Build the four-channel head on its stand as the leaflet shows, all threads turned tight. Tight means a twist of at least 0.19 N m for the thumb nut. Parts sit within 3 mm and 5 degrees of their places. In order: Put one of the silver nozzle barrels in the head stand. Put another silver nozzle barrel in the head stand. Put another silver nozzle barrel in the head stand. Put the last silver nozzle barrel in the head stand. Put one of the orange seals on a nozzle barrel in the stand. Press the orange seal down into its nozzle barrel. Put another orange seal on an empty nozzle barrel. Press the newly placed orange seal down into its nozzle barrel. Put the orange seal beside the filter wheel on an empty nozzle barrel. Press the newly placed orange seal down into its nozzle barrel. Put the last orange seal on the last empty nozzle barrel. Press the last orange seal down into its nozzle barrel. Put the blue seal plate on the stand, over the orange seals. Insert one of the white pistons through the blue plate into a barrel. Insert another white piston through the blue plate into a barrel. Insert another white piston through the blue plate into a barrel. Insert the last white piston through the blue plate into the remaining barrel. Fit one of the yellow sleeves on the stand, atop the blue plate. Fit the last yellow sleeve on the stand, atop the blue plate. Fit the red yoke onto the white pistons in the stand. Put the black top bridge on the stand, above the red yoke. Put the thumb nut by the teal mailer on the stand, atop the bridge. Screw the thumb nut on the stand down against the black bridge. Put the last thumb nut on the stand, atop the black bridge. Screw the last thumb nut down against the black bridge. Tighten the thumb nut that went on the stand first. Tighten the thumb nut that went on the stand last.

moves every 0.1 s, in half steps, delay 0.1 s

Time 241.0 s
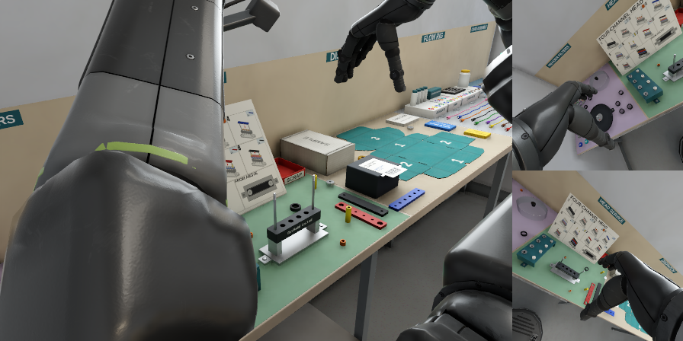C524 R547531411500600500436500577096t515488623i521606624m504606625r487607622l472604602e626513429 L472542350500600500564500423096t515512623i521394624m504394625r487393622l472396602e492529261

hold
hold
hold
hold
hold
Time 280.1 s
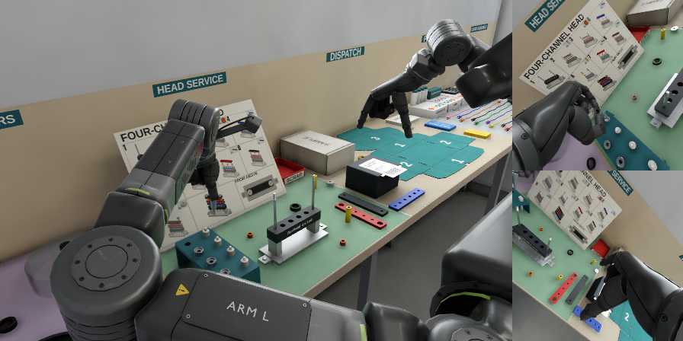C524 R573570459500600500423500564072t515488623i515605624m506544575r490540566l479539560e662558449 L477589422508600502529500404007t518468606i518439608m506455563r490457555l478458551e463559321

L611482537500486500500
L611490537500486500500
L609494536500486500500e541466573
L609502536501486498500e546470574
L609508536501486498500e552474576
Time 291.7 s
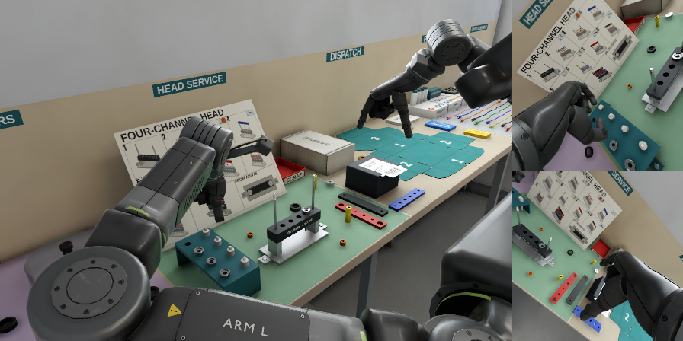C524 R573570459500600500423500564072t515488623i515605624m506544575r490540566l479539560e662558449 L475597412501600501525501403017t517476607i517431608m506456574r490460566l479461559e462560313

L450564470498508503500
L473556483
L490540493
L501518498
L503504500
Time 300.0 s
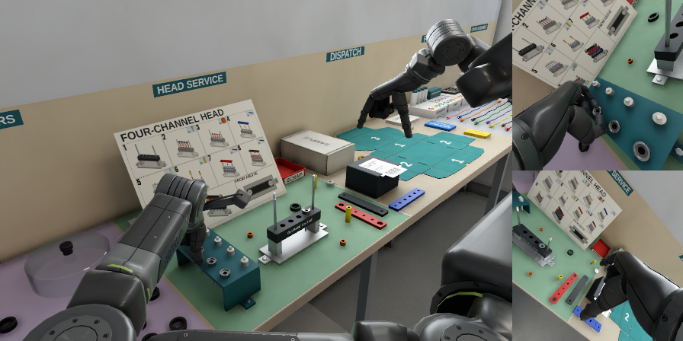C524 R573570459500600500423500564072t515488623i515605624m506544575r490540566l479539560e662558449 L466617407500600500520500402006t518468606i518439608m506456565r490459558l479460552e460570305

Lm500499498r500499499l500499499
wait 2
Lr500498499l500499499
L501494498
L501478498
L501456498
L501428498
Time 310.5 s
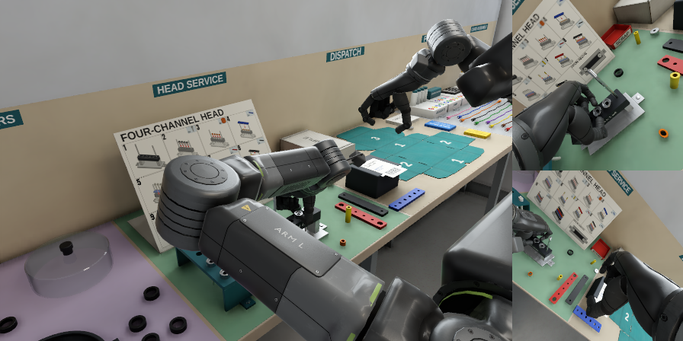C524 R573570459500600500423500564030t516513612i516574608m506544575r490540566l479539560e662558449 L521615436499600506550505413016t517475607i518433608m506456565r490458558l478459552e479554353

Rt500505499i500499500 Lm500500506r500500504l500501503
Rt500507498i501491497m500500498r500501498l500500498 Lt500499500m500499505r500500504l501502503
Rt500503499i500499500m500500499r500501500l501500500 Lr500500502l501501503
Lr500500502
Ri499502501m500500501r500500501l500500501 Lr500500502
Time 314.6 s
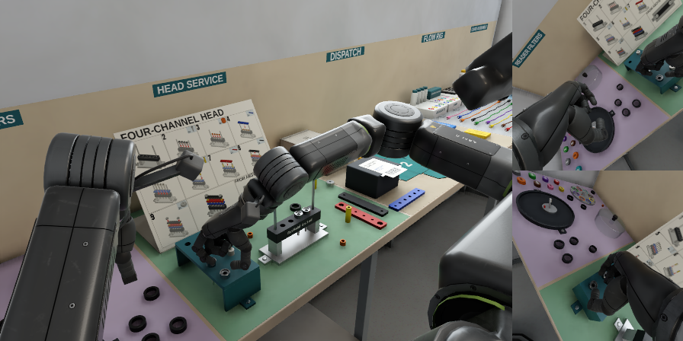C524 R481611390497600491405500531017t517524606i517569607m506544574r490540566l478539560e570561434 L451581356500600500550500413017t517476607i517431608m506456574r490460566l479461560e471568265

hold
hold
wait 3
L504498501
R503498502 L506496502
R505498503 L508496503
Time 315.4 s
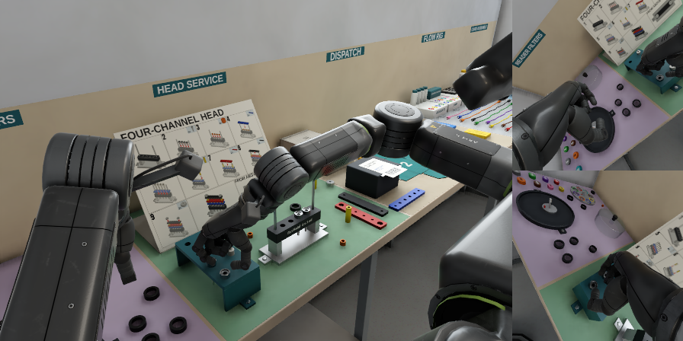C524 R481611390497600491405500531017t517524606i517569607m506544574r490540566l478539560e570561434 L451581355500600500550500413017t517476607i517431608m506456574r490460566l479461560e471568265

hold
hold
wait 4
R504508498
R504520498
R504528498
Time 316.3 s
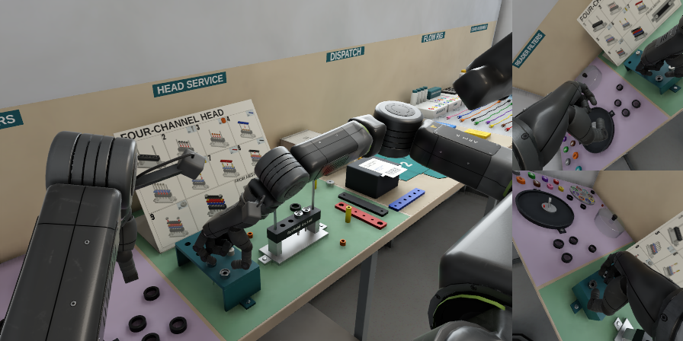C524 R481612390497600491405500531017t517524606i517569607m506544574r490540566l478539560e571561434 L451581356500600500550500413017t517476607i517431608m506456574r490460566l479461560e471568265

R503524500
R503514500
R503504500
hold
R503498500
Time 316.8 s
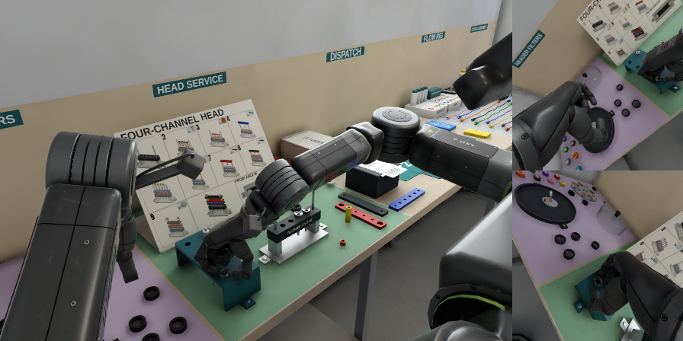C524 R481617390497600491405500531017t517524606i517569607m506544574r490540566l478539560e570564435 L451581356500600500550500413017t517476607i517431608m506456574r490460566l479461560e471568265

hold
Rt501505500i501495500
hold
Ri500495500
Rt500502500i500495500 L503498500
Ri500495500
Rt500502500i501495500
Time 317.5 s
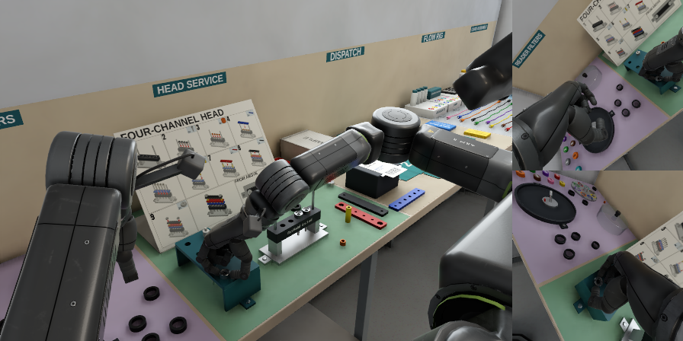C524 R481617390497600491405500531009t518529606i518564608m506544574r490540566l478539560e570564434 L451581356500600500550500413017t517476607i517431608m506456574r490460566l479461560e471568265

Rt500499499i500499499
Rt500502498i500498498m500500498r500500498l501500499
Rt501505497i501496497m500500497r500500497l501500497
Rm500500497
Rt500505499i501494498m500500497r500500497l501500497
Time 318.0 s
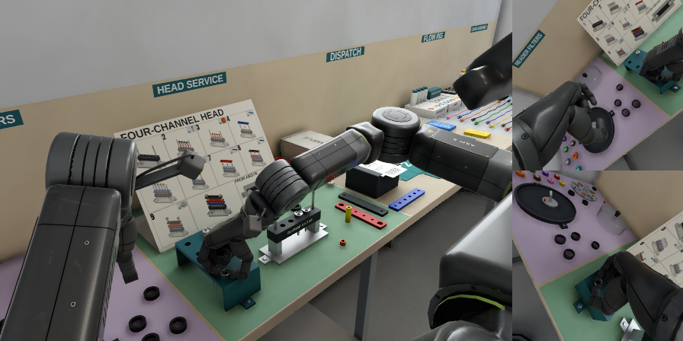C524 R481617390497600491405500531007t518530605i518561607m506544572r490540565l479539558e570564434 L451581356500600500550500413017t517476607i517431608m506456574r490460566l479461560e471568265

Rm500500497r500500497l501501497
Rm500500497
Rm500500497r500500497l500500498
Rm500500497l500500498
R503494500i501493497m500500497r500501497l500500498
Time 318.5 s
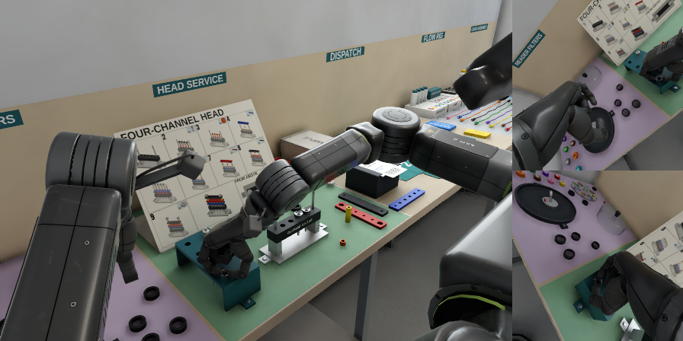C524 R481617390497600491405500531006t518531606i518561608m506544568r490540561l479540554e570564435 L451581356500600500550500413017t517476607i517431608m506456574r490460566l479461560e471568265

R503478500
R503456500m500500497r500501498l500501499
R503426500e501456488
R506402499m500501498r499501498l500501499
R518390496500502500500
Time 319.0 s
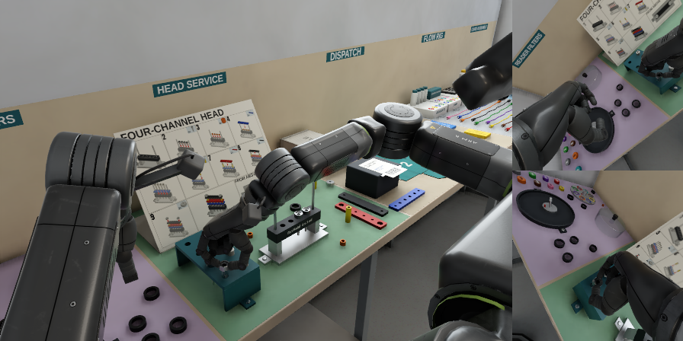C524 R481610390497600491405500531006t518531606i518561608m506544563r490541557l479540552e571560434 L451581356500600500550500413017t517476607i517431608m506456574r490460566l479461560e471568265

R536398494500506500500
R561412507500512500500
R581428523500516500500
R590440546500518500500e569458534
R585446563500520500500
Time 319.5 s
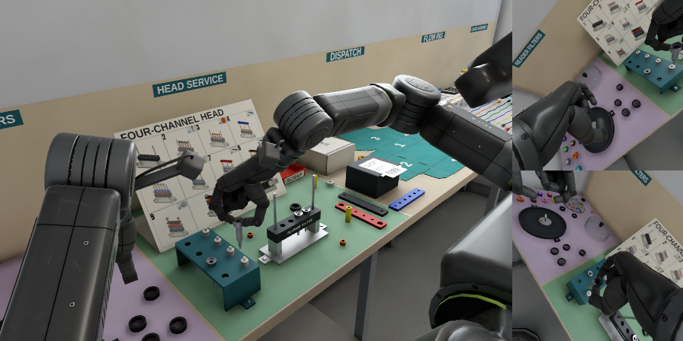C524 R492587391496600492408500538007t518531606i518561608m506545563r490542556l478541551e579548436 L451581356500600500550500413017t517476607i517431608m506456574r490460566l479461560e471567265

R577454579501520498500
R567464589501520498500
R554478600501520498500
R543498602498520499500e563512532
R526534592498518499500e548524529
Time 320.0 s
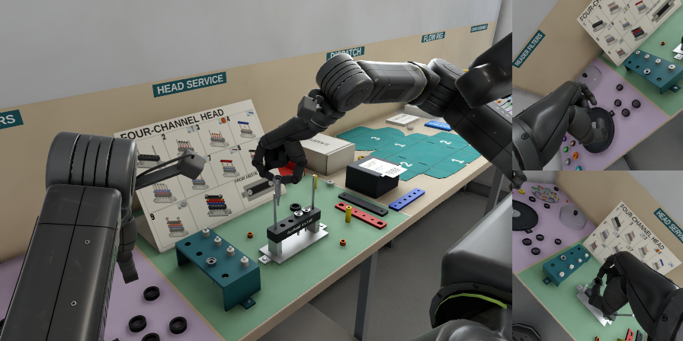C524 R509577411495600493415499553007t518531606i518561608m506545563r490542556l478541551e598544446 L451581356500600500550500413017t517476607i517431608m506456574r490460566l479461560e471567265

R512566577500516500500
R501586550501512498500
R498586528500508500500
R499564509502504501500
R502540501
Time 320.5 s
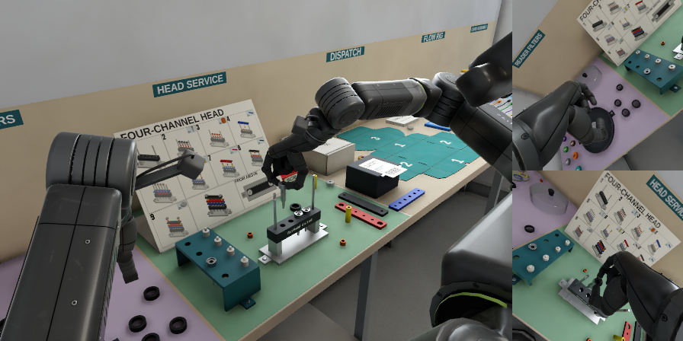C524 R512592427495600493423501563007t518531606i518561608m506545563r490542556l478541551e604553452 L451581356500600500550500413017t517476607i517431608m506456574r490460566l479461560e471568265

R503520500502502501500
R503512500
R503508500
R503508500
R502506501
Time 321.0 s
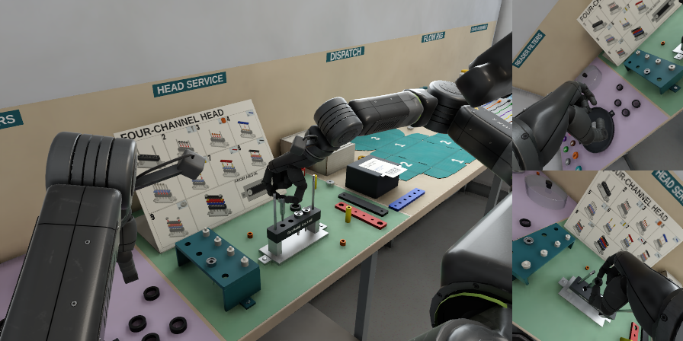C524 R511599428494600494423500564007t518531606i518561608m506545563r490542556l478541551e604556453 L451581356500600500550500413017t517476607i517431608m506456574r490460566l479461560e471567265

hold
hold
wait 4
R504508498
R504518498e500500500
R504530498e499508502
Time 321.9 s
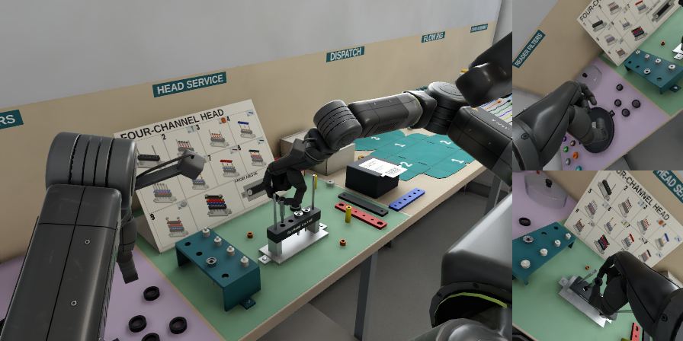C524 R511601428494600494423499564007t518531606i518561608m506545563r490542556l478541551e604557453 L451581356500600500550500413017t517476607i517431608m506456574r490460566l479461560e471567265

R503532500500500500500
R503540500
R502542501
R503540502
R502534501
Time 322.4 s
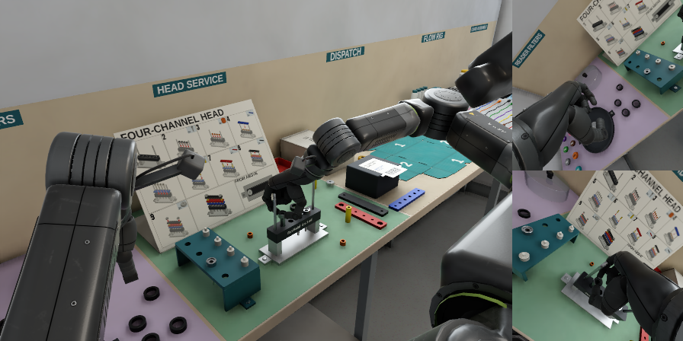C524 R511610428494600493423500564007t518531606i518561608m506545563r490542556l478541551e603561454 L451581356500600500550500413017t517476607i517431608m506456574r490460566l479461560e471568265

R503520500
hold
hold
Ri501495498r500501500l500501500
Rt500501499i500498499l500501500
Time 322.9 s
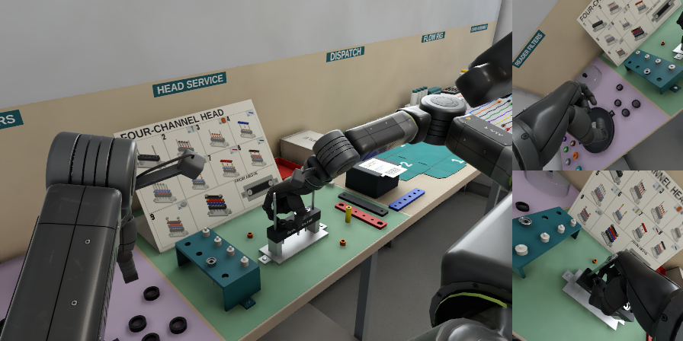C524 R511615428494600494423500564007t518531606i518561608m506545563r490542556l478541551e603564454 L451581356500600500550500413017t517476607i517431608m506456574r490460566l479461560e471568265

Rt500499500i500501500r500499500l500499500
Rt500498500i500501500r500499500l500499500
Rt500497501i500502500
Rt500497500i500502500
Rt499494501i499506500m500500502r500500501l501500501
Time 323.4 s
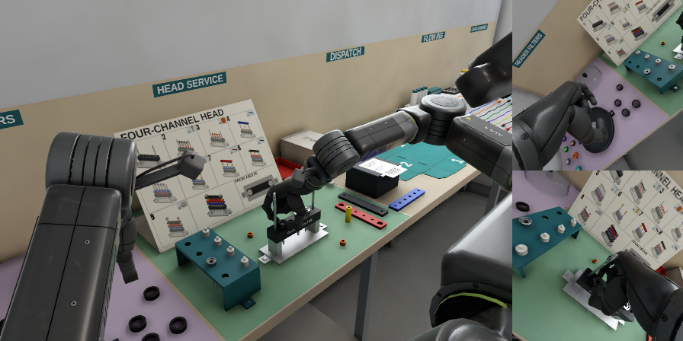C524 R511615428494600494423500564010t518529607i518563608m506545563r490541556l478541551e603564454 L451581356500600500550500413017t517476607i517431608m506456574r490460566l479461560e471568265

Rt499496500m500499506r500499502l501498503
Rr500499506l501499505
Rt500500499m500500506
Rm500500506l500500502
Rm500500505r500500502l500500502
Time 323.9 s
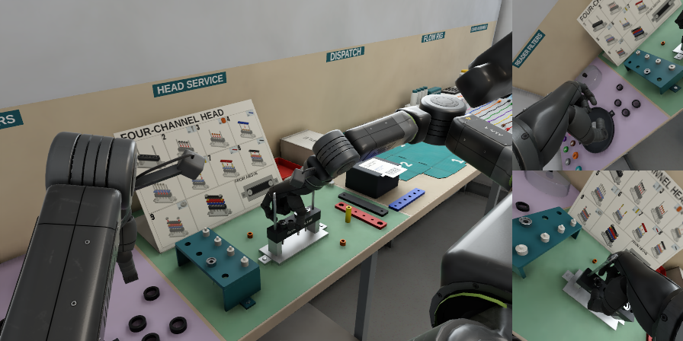C524 R511615428494600494423500564017t517524607i517569608m506544569r490540561l478539556e603564454 L451581356500600500550500413017t517476607i517431608m506456574r490460566l479461560e471568265

R503496500r500500502
R503478500r500500502
R503454500m500500501r500500502l501500502
R501420498500502500500r500500502e498452489
R496398495501504498500
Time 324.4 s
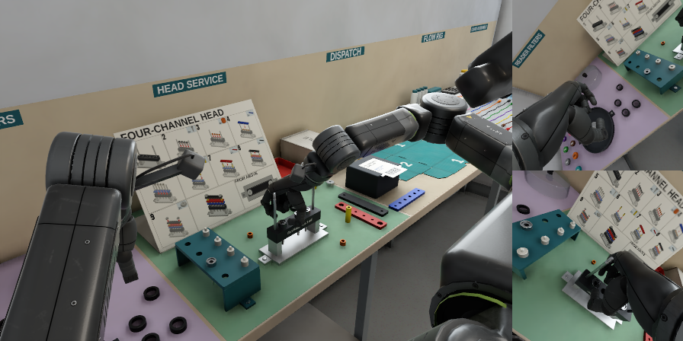C524 R511611428494600493423500564017t517525606i517569608m506544574r490540564l478539558e603562454 L451581356500600500550500413017t517476607i517431608m506456574r490460566l479461560e471568265

R479394481501504498500l500500501
R459406464502504497500
R435444447504506498500
R419486435505508496500e399472435
R412518428505510496500
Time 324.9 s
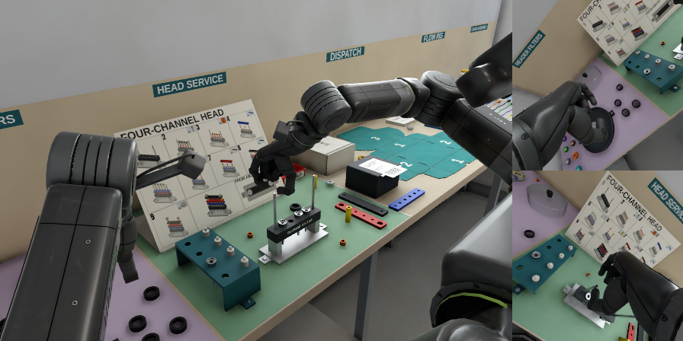C524 R504589422496600495426500567017t517525606i517569608m506544574r490540566l478539560e594549446 L451581356500600500550500413017t517476607i517431608m506456574r490460566l479461560e471568265

R413530429504510498500
R415542430504508498500
R419548435504508498500
R433560445504508498500
R450568457503506500500e441552446
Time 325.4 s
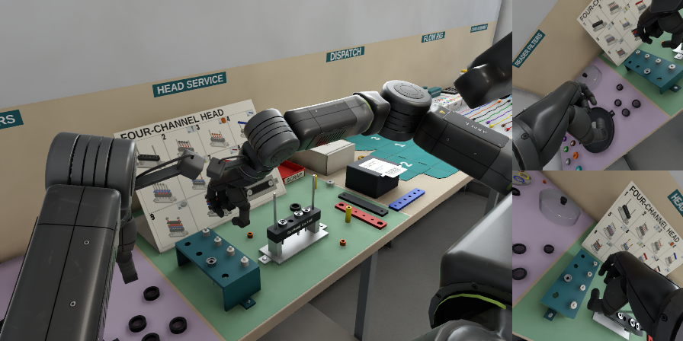C524 R482597404500600499431501573017t517525606i517569608m506544574r490540566l478539560e568551428 L451581356500600500550500413017t517476607i517431608m506456574r490460566l479461560e471568265

R475562477e464554475
R491548491e484536491
R502526501e494516498
Re497506498
R504500498
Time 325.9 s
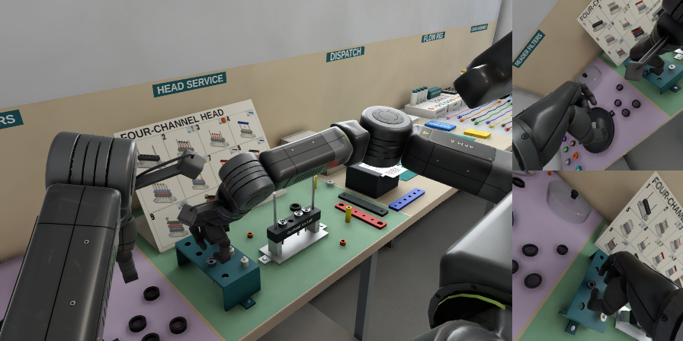C524 R474611399500600500433500574017t517525606i517569608m506544574r490540566l478539560e560560421 L451581356500600500550500413017t517476607i517431608m506456574r490460566l479461560e471567265

hold
R503498500
hold
hold
hold
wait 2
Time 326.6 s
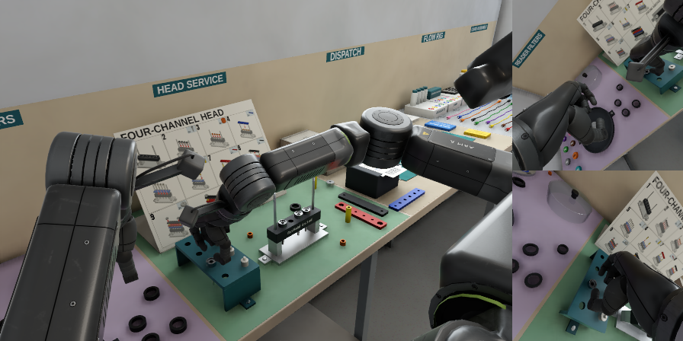C524 R474611399500600500433500574017t517525606i517569608m506544574r490540566l478539560e560561421 L451581356500600500550500413017t517476607i517431608m506456574r490460566l479461560e471567265

R503508500
R503520500e494526501
R503528500e494532501
R503526500e494532501
R503514500
hold
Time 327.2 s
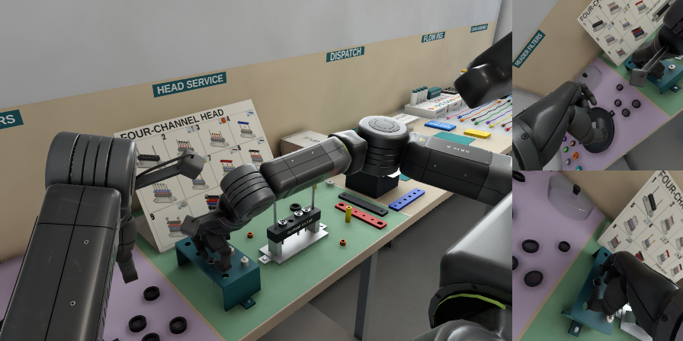C524 R474616399500600500433500574017t517525606i517569608m506544574r490540566l478539560e560565422 L451581356500600500550500413017t517476607i517431608m506456574r490460566l479461560e471567265

hold
Ri500501500
hold
Rt501505500i501495500
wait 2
Rt500502500i500495500
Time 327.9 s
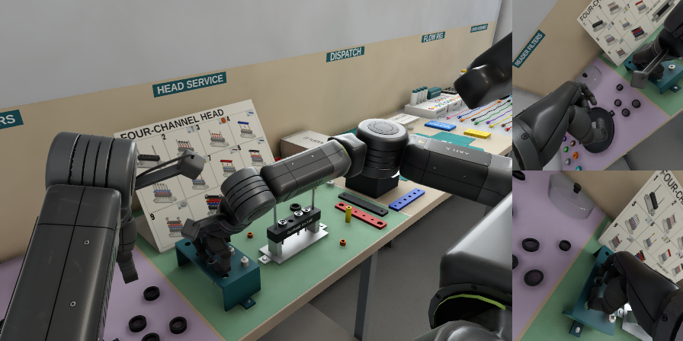C524 R474617399500600500433500574012t518528606i518566608m506544574r490540566l478539560e560566422 L451581356500600500550500413017t517476607i517431608m506456574r490460566l479461560e471568265

Ri500495500
Rt500502500i501495500
Rt500499499i500499499
Rt500502498i500497498m500500498r500500499l501500499
Rt500504498i500495497m500500497r500500497l501500497
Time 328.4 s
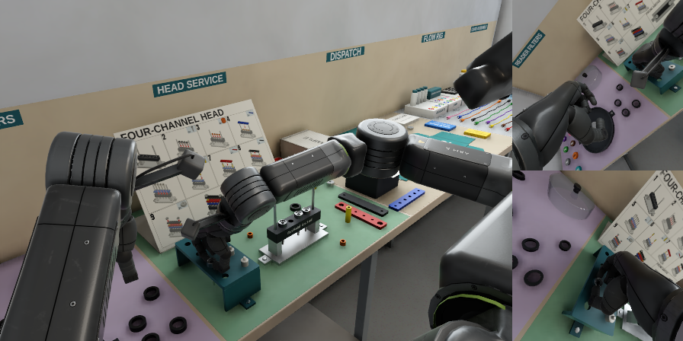C524 R474617399500600500433500574008t518529607i518561608m506544574r490540566l478539560e560566422 L451581356500600500550500413017t517476607i517431608m506456574r490460566l479461560e471568265

Rt500505498m500500497
Rt500506498i501493497m500500497r500500497l501500497
Rm500500497r500500497l501500498
Rm500500497l500500498
Rm500500497r500500497l500500498
